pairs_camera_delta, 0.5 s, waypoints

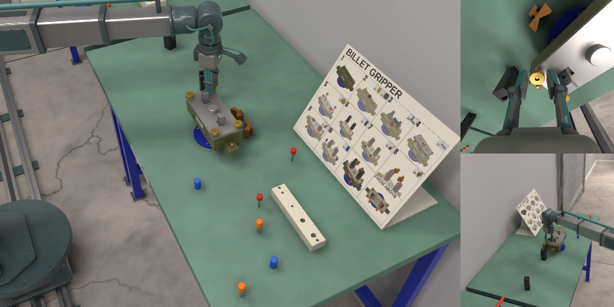R -56 -205 1450, 0 68 73, -29 70 -65, 31. Base. Camera 1027, 0 -69 -73

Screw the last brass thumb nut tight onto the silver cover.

position x=+0 y=+0 z=+0 rotation rx=+0.3 ry=-47.0 rz=-49.9 | base forward=+0 left=+0 turn_left=+0.0
